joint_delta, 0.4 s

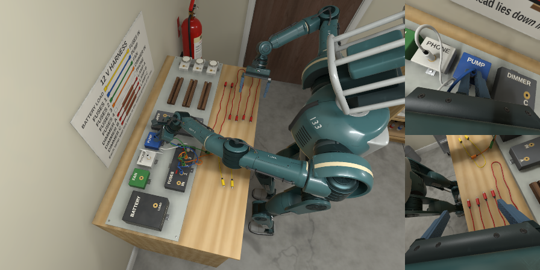R joints 22 101 -39 127 127 -53 108, 304 -274 150, 4 62 -79, 100 -9 -2, 110. L joints 82 -7 -114 32 69 -50 67, 713 32 62, 61 10 -79, 17 -98 1, 13. Torso joints 451. Base. Camera 386 553 1019, 10 -52 -85, -98 -21 1

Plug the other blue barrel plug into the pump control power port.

R501501500501501500500500 L509503493509518495496491 B500500500
